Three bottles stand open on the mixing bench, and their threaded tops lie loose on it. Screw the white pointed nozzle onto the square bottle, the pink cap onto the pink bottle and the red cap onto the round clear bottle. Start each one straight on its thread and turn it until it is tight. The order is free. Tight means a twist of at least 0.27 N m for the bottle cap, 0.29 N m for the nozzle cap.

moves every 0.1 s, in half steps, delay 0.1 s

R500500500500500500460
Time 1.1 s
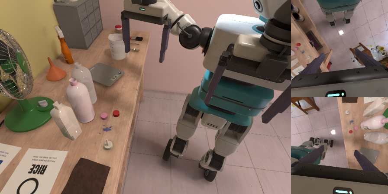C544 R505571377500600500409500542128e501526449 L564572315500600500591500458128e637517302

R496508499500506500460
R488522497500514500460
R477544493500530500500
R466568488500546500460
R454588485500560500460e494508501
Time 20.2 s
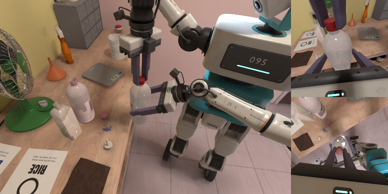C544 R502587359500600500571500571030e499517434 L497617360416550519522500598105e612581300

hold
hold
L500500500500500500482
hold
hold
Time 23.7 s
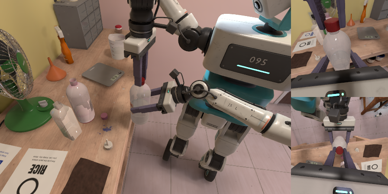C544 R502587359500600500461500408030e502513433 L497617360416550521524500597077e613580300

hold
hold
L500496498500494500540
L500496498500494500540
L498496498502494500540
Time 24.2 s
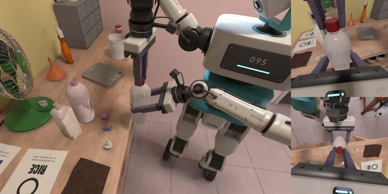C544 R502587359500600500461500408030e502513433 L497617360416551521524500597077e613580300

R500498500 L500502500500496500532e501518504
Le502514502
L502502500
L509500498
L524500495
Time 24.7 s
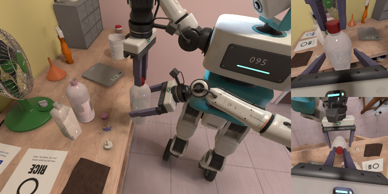C544 R502587359500600500459501409030e503513433 L497617360416550519522500598119e613582300

R495496503 L546502488
R485498511 L571502484
R468498523500498500500 L582500482
R449496535 L582500482
R434496544500498502500 L565502486
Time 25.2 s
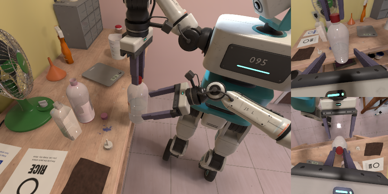C544 R497587362501600500460500408030e501518439 L514617356415550519522500598119e627584291

R432498548 L539502492e534510485
R429498549502498502500 L517500496e515508495
R429498549 Le505500497
R428498547502498500500
R426496545
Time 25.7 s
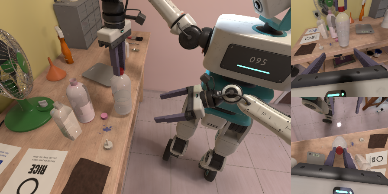C544 R480588374500600500461500408030e500525447 L521617354416550519522500598119e632585289

R426496536502498502500
R426496528
R425498524500498502500 L502500500
R421498523500498502500
R419496522502498502500
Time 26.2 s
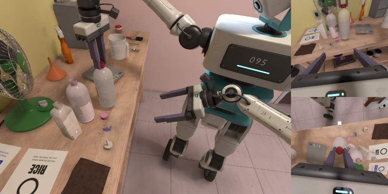C544 R457588384501600500463500407030e496530446 L521617355416550519522500598119e632585289

R417496522502498502500
R423498521
R434502518500498502500
R454508512 L500500500
R474516506
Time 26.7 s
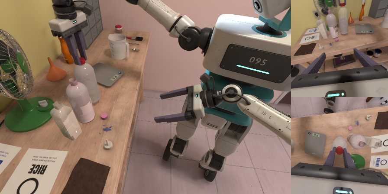C544 R438588389501600500465500406030e491533440 L521617355416550519522500598119e632585289

R489518502
R500516500
R502510498
hold
R500500500
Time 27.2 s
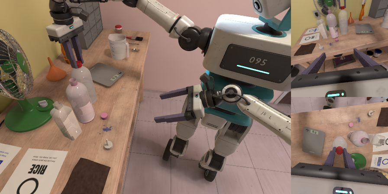C544 R434593390500600500465500406030e490535440 L521617355416550519522500598119e632585289

hold
hold
hold
hold
L500502500
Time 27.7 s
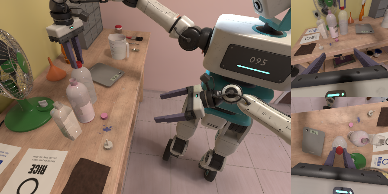C544 R434593390500600500465500406030e490535440 L521617355416550519522500598119e632585289

hold
hold
hold
R500502500500500500520
hold
hold
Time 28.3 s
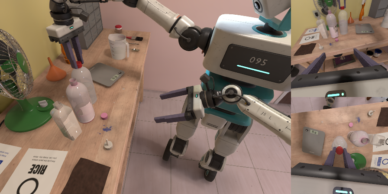C544 R434593390500600500465500406030e490535440 L521617355416550519522500598119e632585289

hold
hold
hold
R500492500500494500500
R500478500500482500500
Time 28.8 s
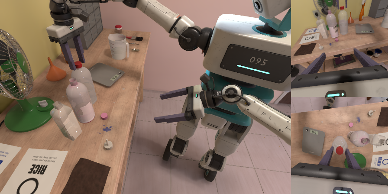C544 R434593390500600500466500406050e490535440 L521617355416550519522500598119e632585289

R502456498500464498500
R505432495500442498500
R516424485498424498500
R534428469501410496500e511458472
R551444448501402496500e520444466
